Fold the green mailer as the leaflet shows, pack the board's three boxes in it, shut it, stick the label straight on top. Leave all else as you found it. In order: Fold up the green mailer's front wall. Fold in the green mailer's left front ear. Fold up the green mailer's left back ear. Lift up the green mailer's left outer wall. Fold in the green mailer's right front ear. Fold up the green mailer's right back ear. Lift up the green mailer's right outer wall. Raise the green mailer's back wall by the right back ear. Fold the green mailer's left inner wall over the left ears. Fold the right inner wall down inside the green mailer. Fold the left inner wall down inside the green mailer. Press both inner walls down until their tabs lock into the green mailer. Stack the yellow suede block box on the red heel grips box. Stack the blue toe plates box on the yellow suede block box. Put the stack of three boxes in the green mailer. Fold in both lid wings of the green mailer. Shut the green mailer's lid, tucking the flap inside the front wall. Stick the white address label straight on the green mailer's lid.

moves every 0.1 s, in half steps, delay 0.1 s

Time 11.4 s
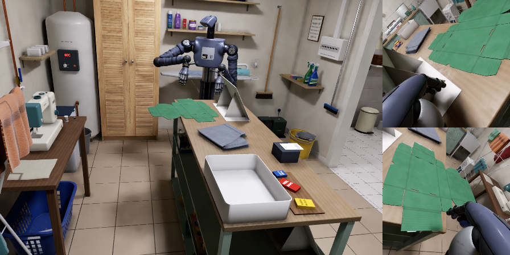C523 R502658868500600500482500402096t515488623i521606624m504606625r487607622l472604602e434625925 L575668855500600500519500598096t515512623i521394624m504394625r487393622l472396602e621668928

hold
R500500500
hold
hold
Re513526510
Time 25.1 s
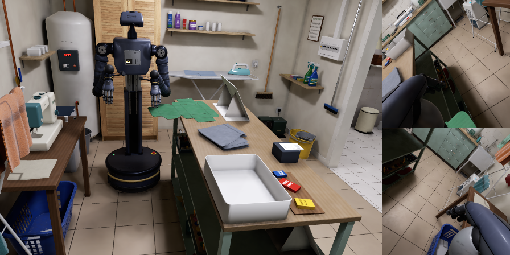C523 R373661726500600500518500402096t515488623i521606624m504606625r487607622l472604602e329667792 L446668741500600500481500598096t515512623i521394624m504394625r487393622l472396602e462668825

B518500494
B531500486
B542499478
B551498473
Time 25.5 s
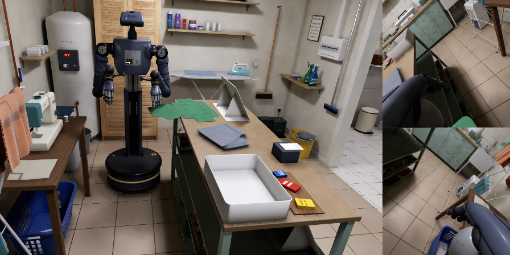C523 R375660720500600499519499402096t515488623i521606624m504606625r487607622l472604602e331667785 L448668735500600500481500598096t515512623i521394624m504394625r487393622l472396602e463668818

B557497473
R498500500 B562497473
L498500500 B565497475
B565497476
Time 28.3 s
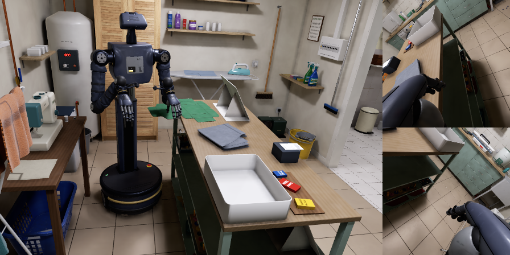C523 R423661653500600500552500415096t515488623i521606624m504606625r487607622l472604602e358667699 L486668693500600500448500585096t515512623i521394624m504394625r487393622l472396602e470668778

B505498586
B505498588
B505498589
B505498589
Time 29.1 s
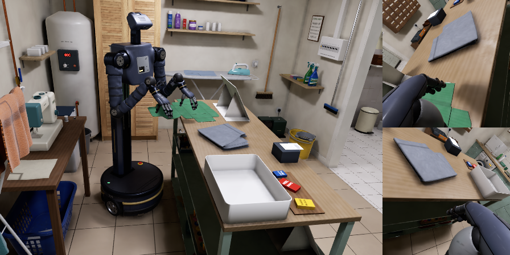C523 R475661675500600500587500451096t515488623i521606624m504606625r487607622l472604602e396667685 L511668741500600500413500549096t515512623i521394624m504394625r487393622l472396602e456668808

B505498583
B505498581
B505498577
B505498574
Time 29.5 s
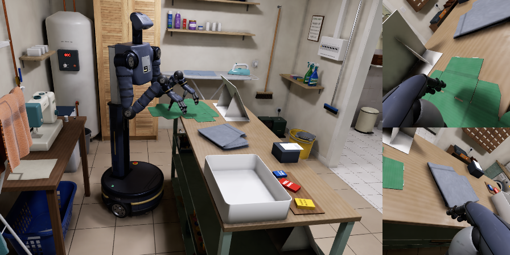C523 R495661695500600500596500474096t515488623i521606624m504606625r487607622l472604602e416667685 L513668768500600500404500526096t515512623i521394624m504394625r487393622l472396602e444668819

B506498570
B506498566
B505498561
B505497556
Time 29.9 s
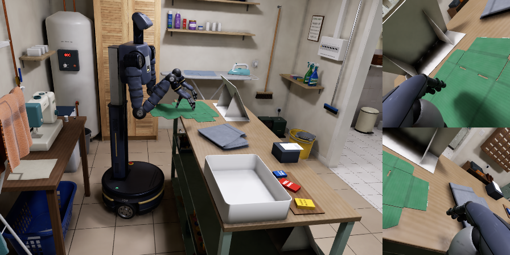C523 R507661715500600500600500494096t515488623i521606624m504606625r487607622l472604602e432667689 L510668790500600500400500506096t515512623i521394624m504394625r487393622l472396602e432668826

B505497550
L500500498 B504497546
R500500498 B503497541
B503497533
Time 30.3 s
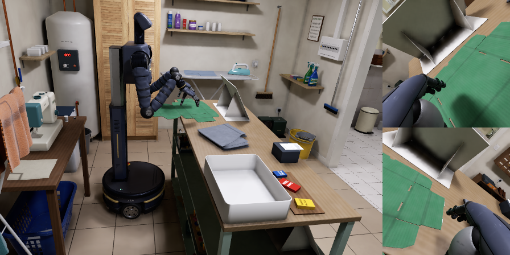C523 R514661732500600500600500510096t515488623i521606624m504606625r487607622l472604602e444667694 L505668806500600500400500490096t515512623i521394624m504394625r487393622l472396602e423668829

B503497526
R500500498 B502497520
R500500498 L500500498 B502497514
B501497507
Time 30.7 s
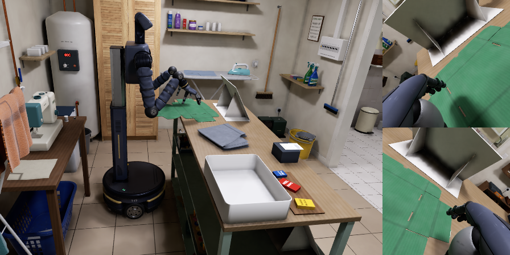C523 R517661741500600500598500518096t515488623i521606624m504606625r487607622l472604602e450667697 L502668814500600500402500482096t515512623i521394624m504394625r487393622l472396602e417668830

hold
hold
hold
hold
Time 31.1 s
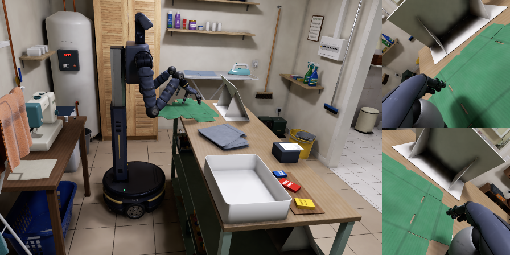C523 R517661743500600500598500519096t515488623i521606624m504606625r487607622l472604602e451667698 L501668816500600500402500480096t515512623i521394624m504394625r487393622l472396602e416668830

hold
hold
hold
R500500502502486498500e507494473 L517496509498512498500e511492535 B500500500
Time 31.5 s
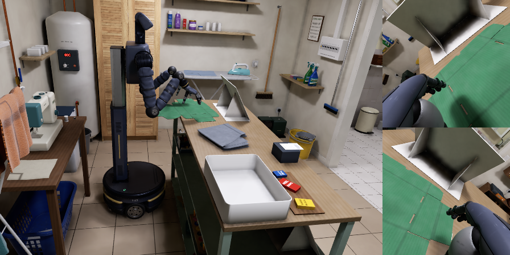C523 R517661742500600500598500519096t515488623i521606624m504606625r487607622l472604602e451667698 L501668815500600500402500481096t515512623i521394624m504394625r487393622l472396602e417668830

R501500504502472498500e515488446 L535494521499528496500e523484570
R503500505505456497500 L558490538499544494500e534474586
R503500507507440497500 L576486550496556491500e543468584
R500500508507434495500 L583482555494562489500
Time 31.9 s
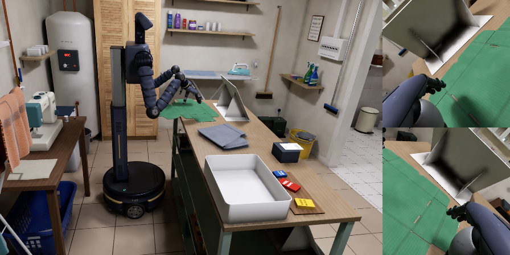C523 R517661743501600503590498543096t515488623i521606624m504606625r487607622l472604602e453665689 L511667821503600499400503505096t515512623i521394624m504394625r487393622l472396602e421665842

R500500508507432495500 L585482557494564487500
R500500508509432496500 L586482558494566487500
R503500507509432496500 L586488558496564487500e573452545
R505500507507432495500 L576516550496554487500
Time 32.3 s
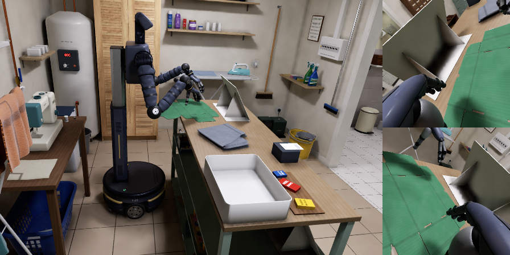C523 R517661746502600509557492582096t515488623i521606624m504606625r487607622l472604602e456661678 L529663833509599492415512551096t515512623i521394624m504394625r487393622l472396602e434655858

R504500509507432495500e542480486 L560544538496544489500
R502500509509432498500e543482498 L533556521497526493500
R500506508509434498500e544482505 L511550506
R501530506507440495500e531488506 L500530500
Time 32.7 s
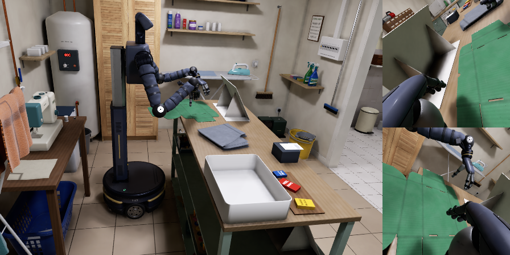C523 R518661748499599514510486599096t515488623i521606624m504606625r487607622l472604602e465656674 L540672839512598487432518571096t515512623i521394624m504394625r487393622l472396602e444650861

R501554506505450497500e515498509 L498510500
R501562504504472499500
R500554502502490498500
R498532500
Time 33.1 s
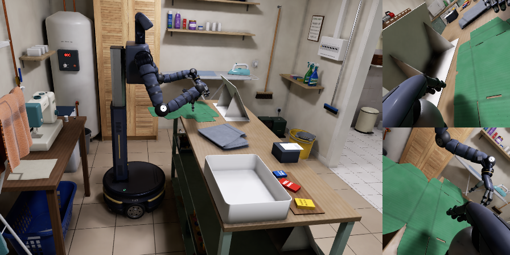C523 R518672749496598517480482596096t515488623i521606624m504606625r487607622l472604602e469655676 L540675839512598487432518571096t515512623i521394624m504394625r487393622l472396602e444651860

hold
hold
R500500500
R500504500 L500504500
R502524498 L502524498
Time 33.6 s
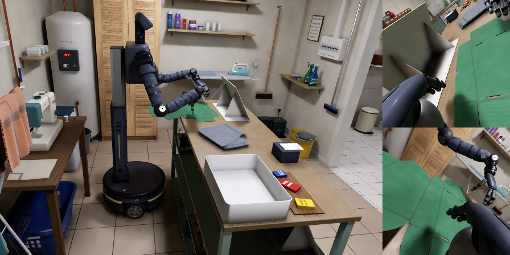C523 R518674749497598517480482596096t515488623i521606624m504606625r487607622l472604602e467656676 L540675839512598487432518571096t515512623i521394624m504394625r487393622l472396602e444651860

R505544497 L503544496
R504552499 L502552498
R502546500 L502546500
R500536502 L498538498
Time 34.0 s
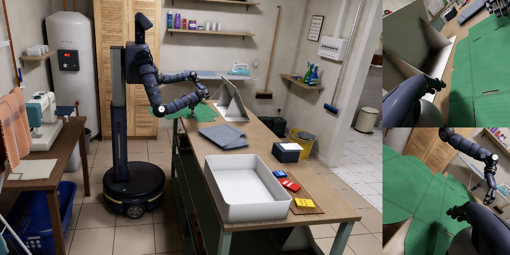C523 R519682748497598517480482596096t515488623i521606624m504606625r487607622l472604602e465657676 L540682839512598487432518571096t515512623i521394624m504394625r487393622l472396602e443652858

R501528506 L495528495
R504516511 L494514489
R507510514 L493512486
R509508514t499504501 L494512487t505499501
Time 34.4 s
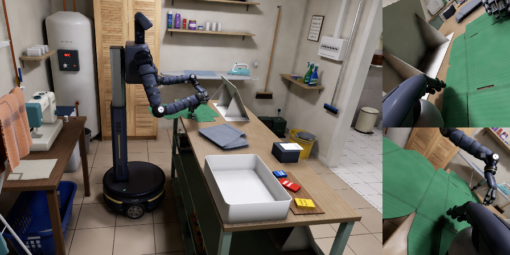C523 R519687750497599517480483596096t516485622i521606624m504606625r487607622l472604602e465657677 L539687838513598488432517571096t511513622i521394624m504394625r487393622l472396602e442653857

R508508512 L496510487t507498501
R502506502502502500500t495509503 L499510484498502502500t509497502
R496506491504504501500t494511504 L506510479498504500500t510495502
R492506480504508501500t495512504 L516508469496508499500t510494503
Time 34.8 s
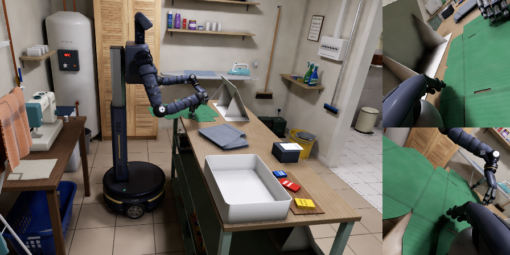C523 R520688751497599515481485597096t518481621i521606624m504606625r487607622l472604602e466658679 L539687836512599489433516572096t510516621i521394624m504394625r487393622l472396602e442654856

R487506473504512503500t497511503 L523508458496512499500t509491504
R484508468504514503500 L526508452496514499500t507488504
R482508468504514503500t505504502 L526506452496514499500t504486505
R487508473502512502500t506502502 L520506459496510499500t503484505
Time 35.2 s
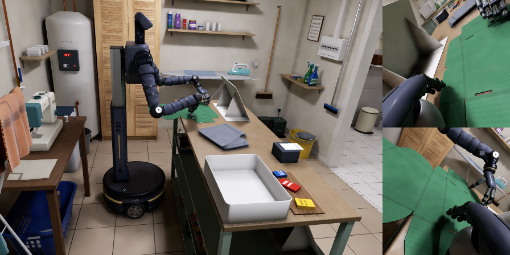C523 R518687747499599516488484598096t508491623i521606624m504606625r487607622l472604602e460658674 L543688829510599488439516577096t517520620i521394624m504394625r487393622l472396602e448652853

R491508482502508502500t508501501 L514506470496506497500t503484505
R494508489t508501501 L511506486t503483505
R494504491t508501501 L509506498t502484505
R492492488t508501501e487502495 L507494504496500499500t501484505
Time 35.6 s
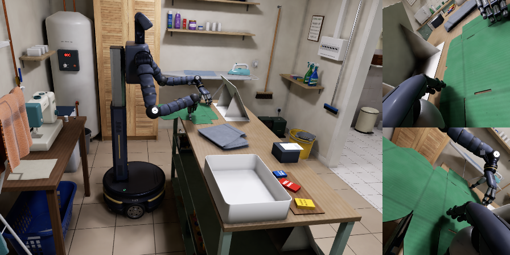C523 R516687742500599516494484599096t511491623i521606624m504606625r487607622l472604602e455658670 L546687823510599487443516581096t518516622i521394624m504394625r487393622l472396602e452651851

R492478488t507500500 L507478505t499485504
R497452495t503499500 L506452503
R502434502t498497499 L500434500t497505499
R501452504t496497499 L496454499t497511497
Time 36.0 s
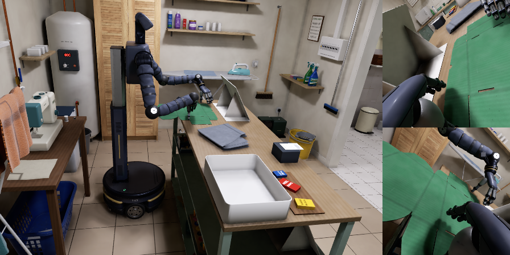C523 R514682740499599517495483598096t519491624i521606624m504606625r487607622l472604602e455657669 L547682824510599486443517581091t518500626i521394624m504394625r487393622l472396602e454650852

L498484500t498511497
L500498498t499506498
hold
hold
